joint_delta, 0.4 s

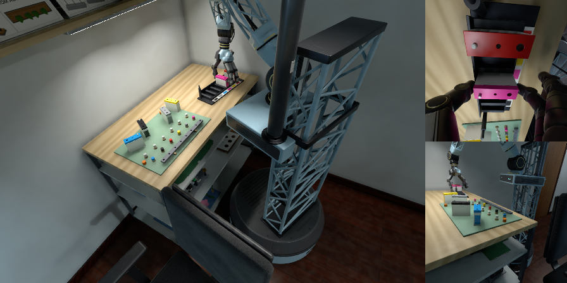R joints -12 43 -37 112 46 53 114, 620 -107 895, -9 24 -97, -98 -21 4, 78, tips 0 -52 176, 30 95 176, 0 49 177, -30 94 176. Torso joints 516. Base. Camera -406 684 1606, 60 -38 -70, -61 -79 -9

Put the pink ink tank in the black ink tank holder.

R501502501499501499499503t500497500i500500500m500501500r500500500 B500500500
